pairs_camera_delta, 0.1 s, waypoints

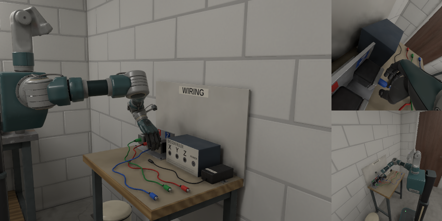R -62 177 1347, 7 97 22, 61 13 -78, 36, tips 15 21 125, 21 73 125, 4 72 125, -13 74 122, -29 74 110. Base. Camera 459, 1 -99 -16

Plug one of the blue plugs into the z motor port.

position x=-16 y=-24 z=-17 rotation rx=+0.0 ry=+0.1 rz=+0.0 grip=+10 thumb thumb_x=+0 thumb_y=-5 thumb_z=+0 index index_x=+0 index_y=+3 index_z=+0 middle middle_x=-1 middle_y=+5 middle_z=+0 ring ring_x=+0 ring_y=+4 ring_z=-1 little little_x=+1 little_y=+5 little_z=-1 | base forward=+0 left=+0 turn_left=+0.0
